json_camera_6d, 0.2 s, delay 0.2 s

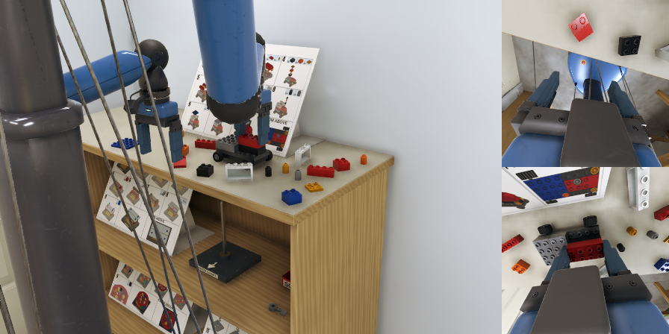R 2 -75 1262, 3 93 37, 77 21 -60, 62. L -213 -35 1189, 3 93 36, 81 19 -56, 94. Base. Camera 458, -3 -93 -36
{"right": {"position": [0.002, -0.075, 1.262], "rotation": [0.635, -0.304, 0.710, 0.772, 0.213, -0.599], "gripper": 0.062}, "left": {"position": [-0.213, -0.035, 1.189], "rotation": [0.590, -0.311, 0.745, 0.807, 0.193, -0.558], "gripper": 0.094}, "base": [0.000, 0.000, 0.000]}

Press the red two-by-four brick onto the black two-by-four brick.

{"right": {"position": [0.004, -0.072, 1.261], "rotation": [0.634, -0.300, 0.713, 0.773, 0.213, -0.598], "gripper": 0.052}, "left": {"position": [-0.211, -0.036, 1.191], "rotation": [0.590, -0.308, 0.747, 0.807, 0.192, -0.558], "gripper": 0.094}, "base": [0.000, 0.000, 0.000]}
